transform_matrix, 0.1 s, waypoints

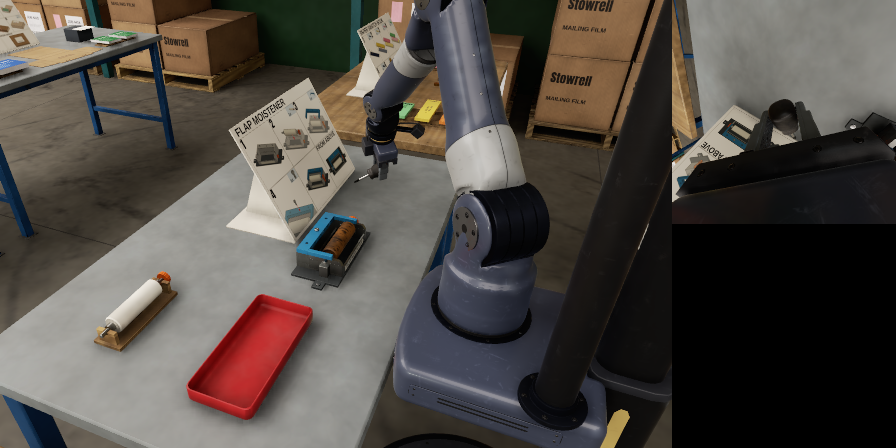R 378 -423 117, 11 -40 -91, -57 73 -38, 35. Base. Camera 47 678 684, 32 -78 -54, -92 -38 1
matrix: -0.814 -0.572 0.105 0.378 -0.561 0.727 -0.396 -0.423 0.150 -0.381 -0.912 0.117; gripper: 0.035
base: 0.000 0.000 0.000

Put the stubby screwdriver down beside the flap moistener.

matrix: -0.927 -0.348 0.140 0.374 -0.372 0.897 -0.236 -0.467 -0.043 -0.271 -0.962 0.097; gripper: 0.000
base: 0.000 0.000 0.001
